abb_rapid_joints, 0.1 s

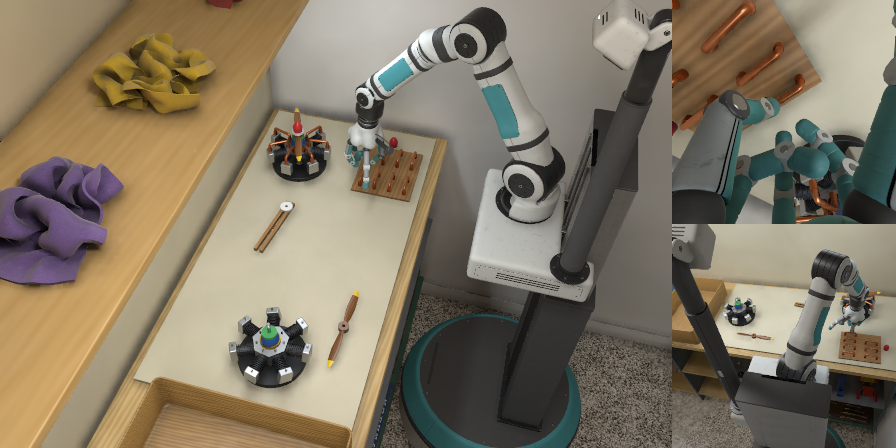R joints 23 29 112 3 35 -26, 527 -191 92, 7 0 -100, 100 1 7, 25, tips 0 -20 147, 110 -36 130, 12 16 147, -12 16 147, 20 7 93. Torso joints 729. Base. Camera 178 1287 1487, 19 -65 -74, -96 -28 0
MoveAbsJ [23.2,28.9,112.5,3.2,34.9,-26.2], vmax, fine, tool0;
g_MoveTo 24.6;
Set_thumb [0.0,-20.2,146.7];
Set_index [110.1,-36.2,130.2];
Set_middle [12.0,16.2,146.7];
Set_ring [-12.3,16.5,147.1];
Set_little [19.9,6.6,93.3];
Set_torso [728.7];
Set_base [0.0,0.0,0.0];

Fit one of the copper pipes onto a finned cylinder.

MoveAbsJ [23.2,29.4,112.5,3.2,34.5,-26.2], vmax, fine, tool0;
g_MoveTo 24.4;
Set_thumb [0.0,-20.9,146.9];
Set_index [111.3,-36.7,129.0];
Set_middle [12.0,16.1,146.7];
Set_ring [-12.3,16.3,147.1];
Set_little [20.0,6.6,94.0];
Set_base [0.0,0.1,0.0];
